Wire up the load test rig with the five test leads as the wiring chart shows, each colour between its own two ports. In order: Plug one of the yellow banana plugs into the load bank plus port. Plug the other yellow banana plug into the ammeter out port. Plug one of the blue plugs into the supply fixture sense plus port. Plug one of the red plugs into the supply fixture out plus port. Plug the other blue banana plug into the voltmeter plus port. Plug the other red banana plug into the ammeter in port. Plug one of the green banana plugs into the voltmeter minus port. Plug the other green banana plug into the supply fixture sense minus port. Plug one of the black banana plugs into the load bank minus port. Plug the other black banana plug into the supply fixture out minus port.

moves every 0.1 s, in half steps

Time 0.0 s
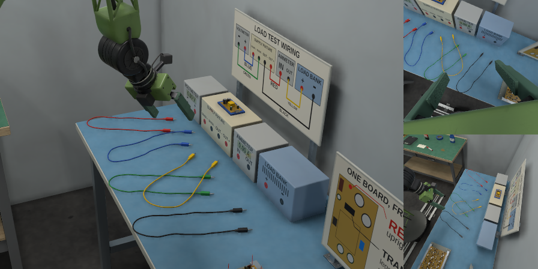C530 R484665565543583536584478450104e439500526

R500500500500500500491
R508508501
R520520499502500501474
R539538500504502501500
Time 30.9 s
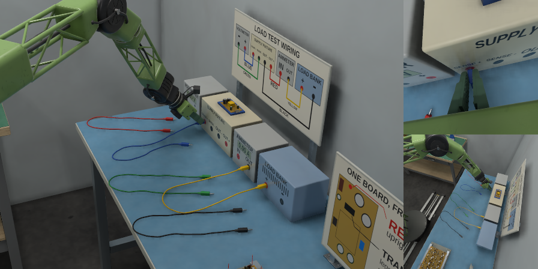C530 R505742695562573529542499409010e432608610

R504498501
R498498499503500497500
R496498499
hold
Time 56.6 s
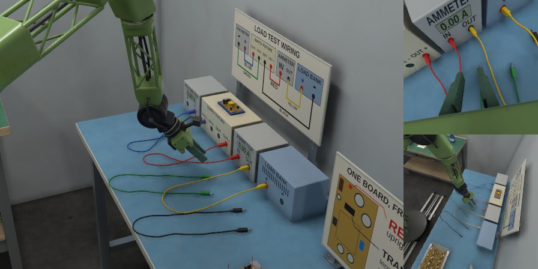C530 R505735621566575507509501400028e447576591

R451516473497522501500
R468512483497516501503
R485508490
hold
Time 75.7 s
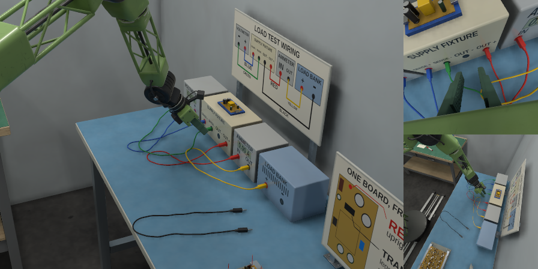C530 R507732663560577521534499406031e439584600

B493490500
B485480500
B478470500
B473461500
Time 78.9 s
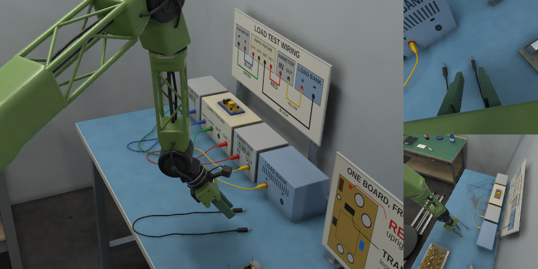C530 R526737553563578502509496400031e473574534

hold
hold
hold
hold
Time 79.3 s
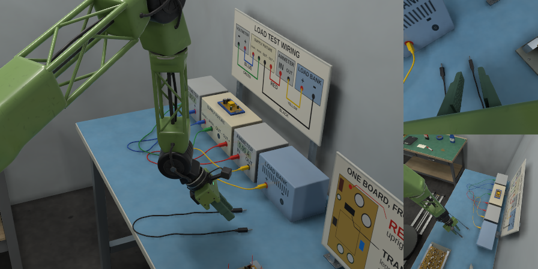C530 R526737553563578501508495400031e473574534

hold
hold
hold
R499502502
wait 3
R509512499500498500496
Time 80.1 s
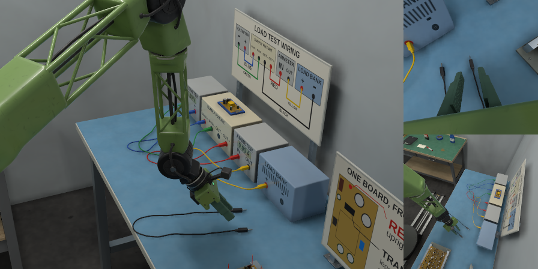C530 R525737553563578501508495400031e473574534

R520526499500498500491
R530538501497496501500
R532538499
R527534497500498500500
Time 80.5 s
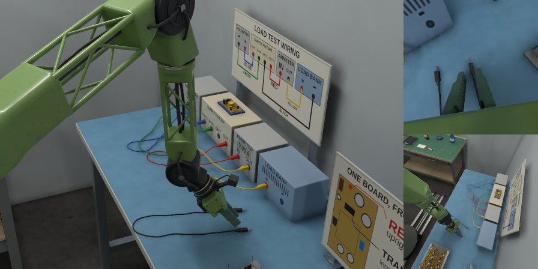C530 R531744553562578502510494401022e478582534

R520528499
R515522501
R512520502
R506512500
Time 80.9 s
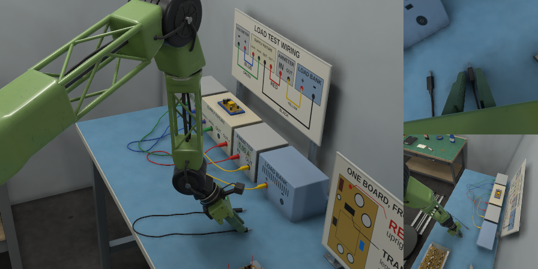C530 R534749553562578502511494401022e481587533

hold
hold
R500500500500500500478
hold
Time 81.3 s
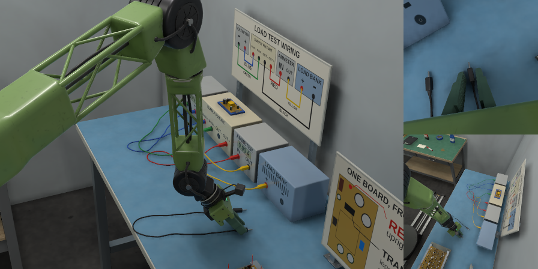C530 R535750553562578502511494401022e482588533

hold
hold
hold
hold
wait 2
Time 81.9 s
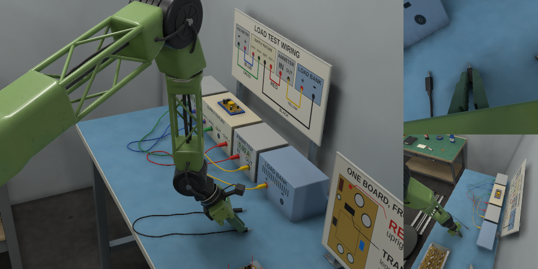C530 R535750553562578502511494401010e482588533

R501478503
R506458507500498500500
R520452520502490501500
R535462537504480501500
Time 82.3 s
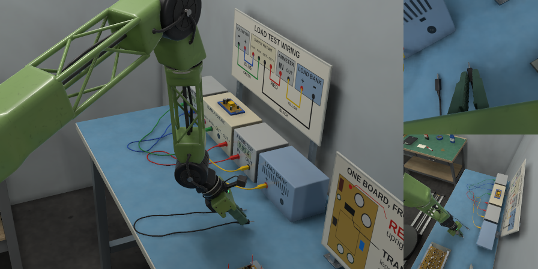C530 R537743555562578505514495401010e481581531

R545474545506472502500
R546486548506466500500
R544498547506468500500
R544504542506472502500
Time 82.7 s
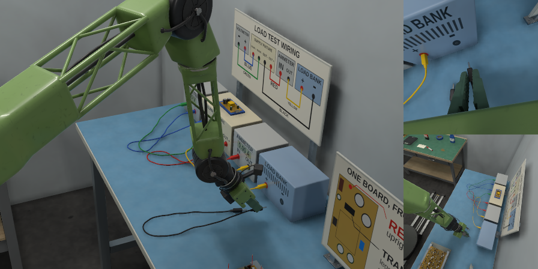C530 R547740565559578521536498407010e487580526

R536508535504484501500
R531512527
R518510515
hold
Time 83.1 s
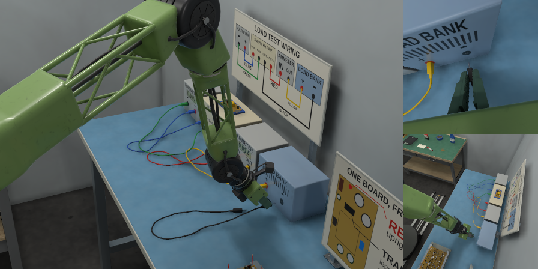C530 R553742571557578526542500409010e490584524

R500500500
hold
hold
hold
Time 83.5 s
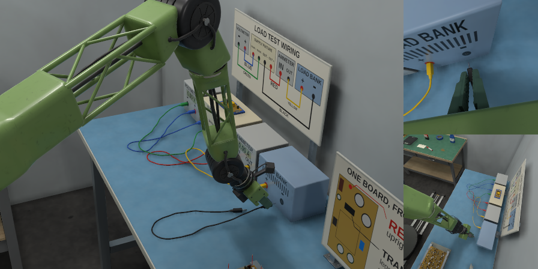C530 R553742571557578526542500409010e491584524

R507500503
R516502508501498498500
R518502509
R518500509
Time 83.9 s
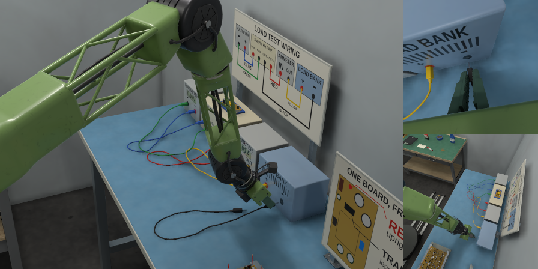C530 R556742572557578527543500410010e492585524

R520498510
R520500510503500499500
R524500511503500497500
R529500513501500496500
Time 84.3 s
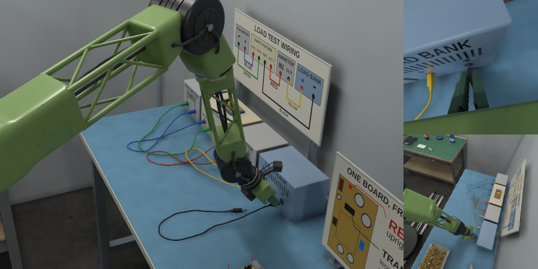C530 R560742574557577528543500410010e493587524

R524500511499500502500
R514500508498500506500
R507498503
R500498500501500496500
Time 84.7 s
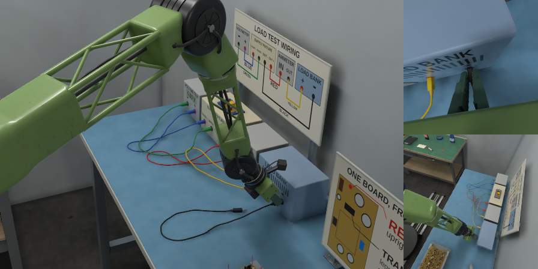C530 R561742575555579526543500410010e493587523

R498498499
hold
hold
R499498497500500500512
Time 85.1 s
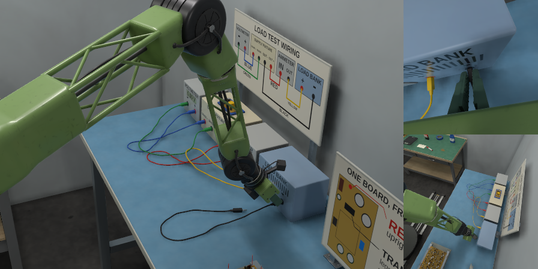C530 R561742575556579527543500410010e493587523

hold
hold
hold
R496490499
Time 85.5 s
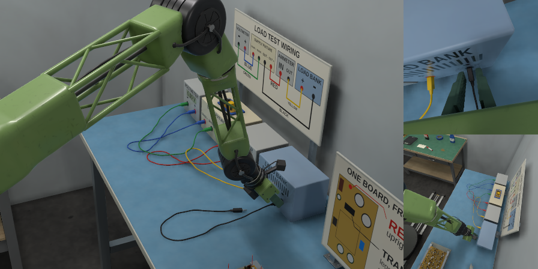C530 R561742574556579527543500410022e493586523

R491472496
R469460497501504498500
R437462497501514498503
R412472501499522497504
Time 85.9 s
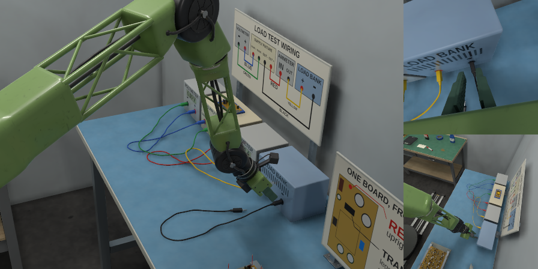C530 R556735574557578526540501409022e488578525

R401490501500526496500
R399508500500528496503
R401520501500528496500
R415520500501524496500
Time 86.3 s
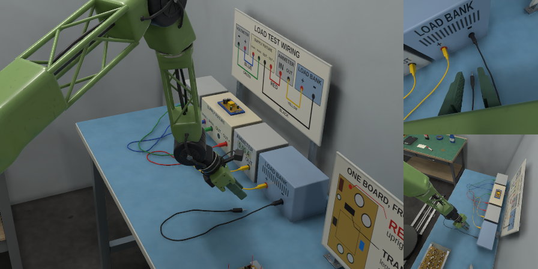C530 R532735574564576513520500402029e472577536

R438518500501518498500
R466512500498512499500
R487506499
hold
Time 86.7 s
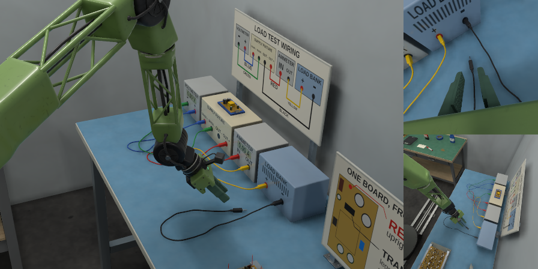C530 R523737574566575507511500401029e465579542

R500500500
hold
hold
hold
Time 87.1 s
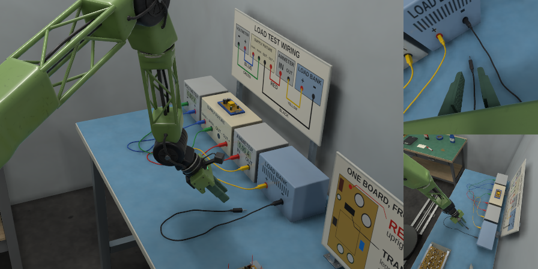C530 R523737574565575507511500401029e464579542

R510514502500502500497
R523528502502504501493
R531538503502504501500
R533538504501504498500
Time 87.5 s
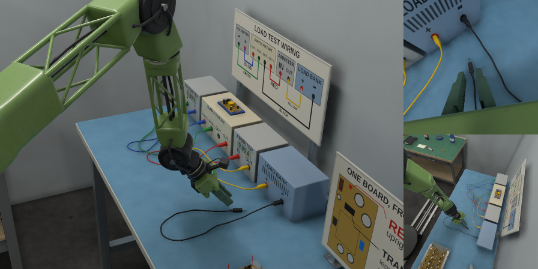C530 R527742575565575506508501400022e468584542

R525534503
R520528503500500500500
R516522502
R515520501
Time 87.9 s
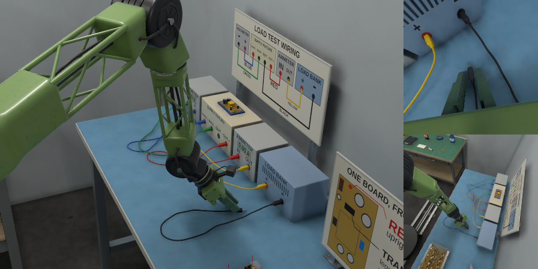C530 R532749575566575505507500400022e471592542

hold
hold
R500500500
R500502500500500500478
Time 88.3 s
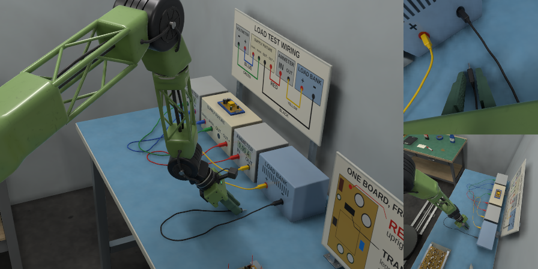C530 R533750575566575505507500400022e472593542

hold
hold
hold
hold
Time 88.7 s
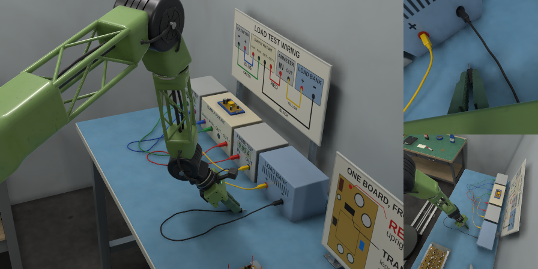C530 R533750575566575505507500400010e472593542

hold
R499482502
R497460503
R489438517
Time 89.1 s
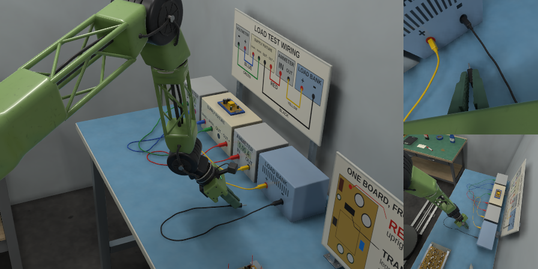C530 R532744576566575505507501400010e471589542

R484432537500498500500
R479448567500494500500
R475470589500490500500
R473482599500486500500
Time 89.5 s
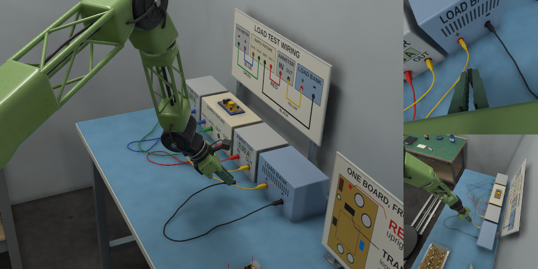C530 R527735592565575509513500401010e463582544

R473484599500486500500
R472486601500486500500
R472492601500486500500
R470496600500486500500
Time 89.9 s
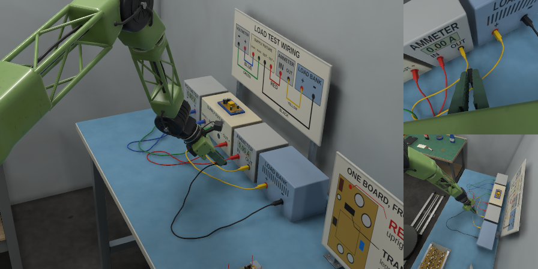C530 R521732614564575515523500403010e455585550

R470498600502486501500
R472500603503486499500
R473504599501486498500
R472508601500486500500
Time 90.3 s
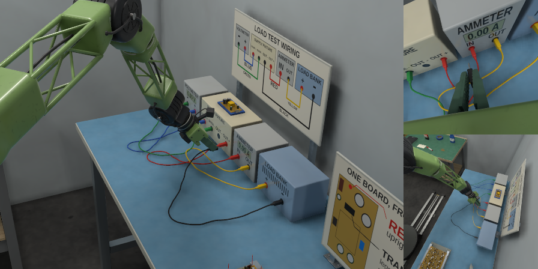C530 R515733636562575521533500406010e447594556

R472510601500486500500
R472512596502486501500
R473514593503488499500
R485520578501492498500
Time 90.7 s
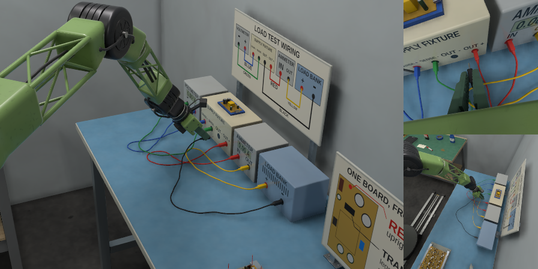C530 R509735657560575527541500409010e441606561

R496528561
R503530542502498501500
R505528526
R507518511
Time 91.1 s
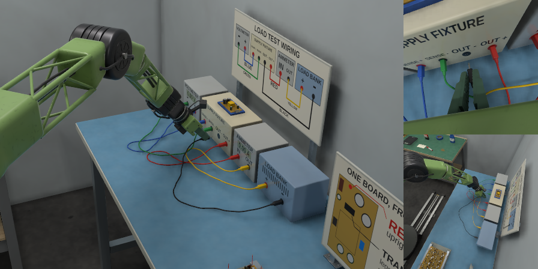C530 R509741665559575528542500409010e440621563

hold
hold
hold
R500502500
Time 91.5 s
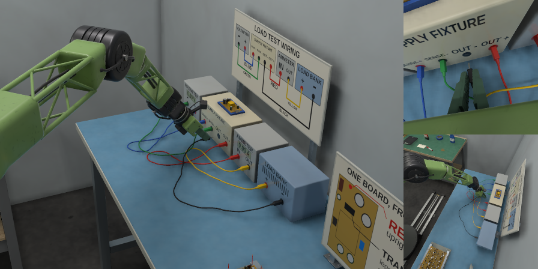C530 R510742665560575528542500409010e440622563

hold
hold
R507502503501500498500
R517502506
R520502510501500498500
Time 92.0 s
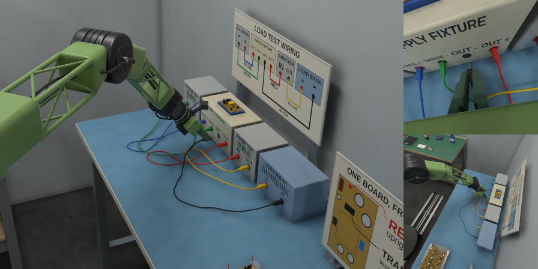C530 R511742666560575528542500409010e441624563

R520498510
R518498509501500498500
R522500510501500496500
R525502512501500496500
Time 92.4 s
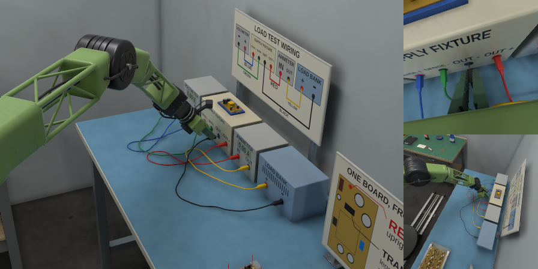C530 R515742668561574529543500410010e443628563

R529502513
R524500511499500502500
R518500509498500506500
R506500502
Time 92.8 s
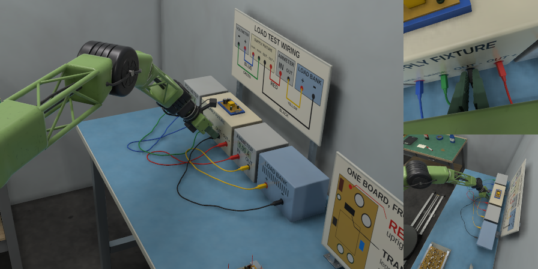C530 R518742669559576527542499409010e444631562

R498500499503498497500
R496500499
R499500497
R499500497500502500500
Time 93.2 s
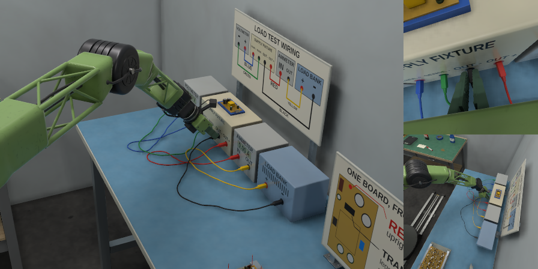C530 R518742669560575529543500410010e444630562

hold
R499500497
R499500497497500501512
hold
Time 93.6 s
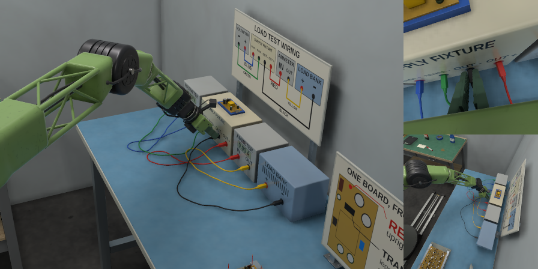C530 R518742669560575528543500410010e444630562

R499500497500502500500
hold
R500498500
R496484499
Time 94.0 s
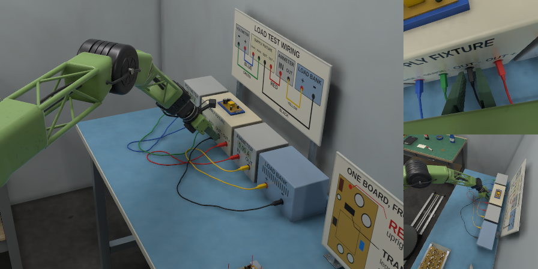C530 R517742669560575528542500409022e444630562

R489464494500500500503
R475442488
R458432480500500500511
R443428474
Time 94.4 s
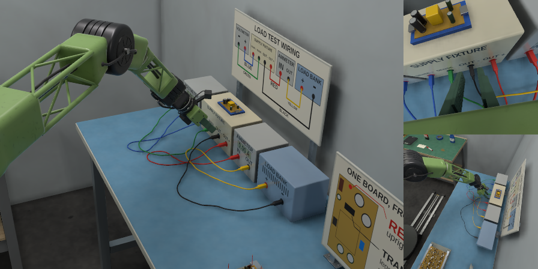C530 R512731666560575528542500409032e441614562

R434430471500500500510
R434436471
R439442470497500501504
R453456478
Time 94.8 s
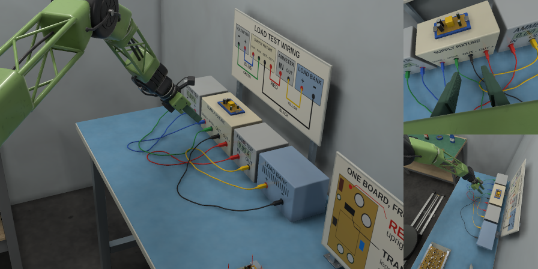C530 R500718661560575529543500410044e433591561

R469470486
R486488492
hold
hold
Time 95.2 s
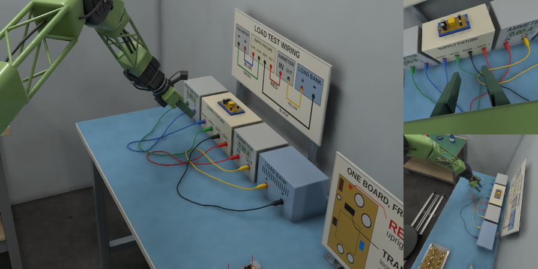C530 R494712658560575528543500410045e430586560

hold
hold
hold
hold
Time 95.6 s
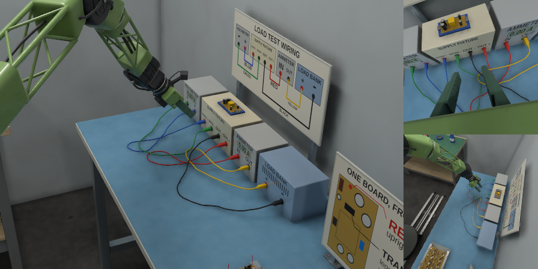C530 R494712658560575528543500410045e430586560

hold
hold
hold
hold
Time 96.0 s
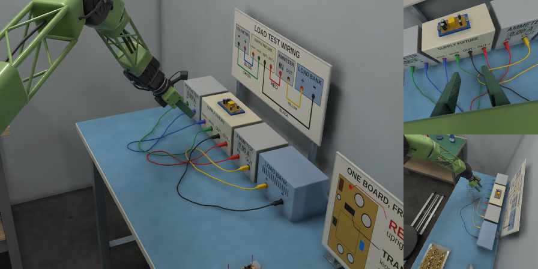C530 R494712658560575528543500410045e430586560

done
